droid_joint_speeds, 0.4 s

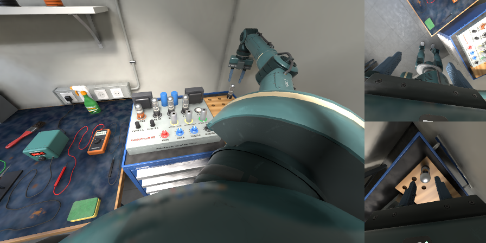R joints 75 83 -56 36 73 -100 20, 288 -771 143, 1 0 -100, -93 -36 -1, 45. L joints 162 21 -125 76 -28 109 -136, 360 142 490, 0 0 -100, 0 -100 0, 110. Torso joints 493. Base. Head -49 44. Camera 82 -62 464, 46 -54 -70, -76 -65 0

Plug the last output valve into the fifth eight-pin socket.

[-0.02, -0.01, 0.08, -0.02, -0.05, -0.02, -0.01, 0.59, 0.00, -0.04, 0.00, -0.10, 0.01, 0.06, -0.02, 0.00, -0.020, 0.000, 0.000, 0.000, 0.00, 0.00]
